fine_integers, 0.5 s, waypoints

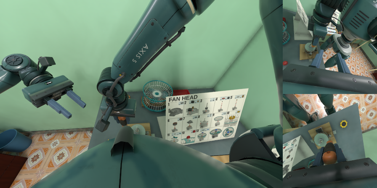R 298 38 1004, 0 0 -100, 21 98 0, 31. L 308 181 1107, -55 -68 -48, -83 50 24, 42. Base. Head -8 48. Camera 107 -11 1371, 66 -9 -74, -14 -99 0
29837,3770,100424,3366,31222,28,3148,30784,18078,110713,11548,-17432,3756,4224,0,0,0,-1413,8361

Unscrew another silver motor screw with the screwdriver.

29843,3744,100199,-14769,27678,0,0,30801,18088,110724,11552,-17426,3758,4224,-7,3,-1,-1410,8359
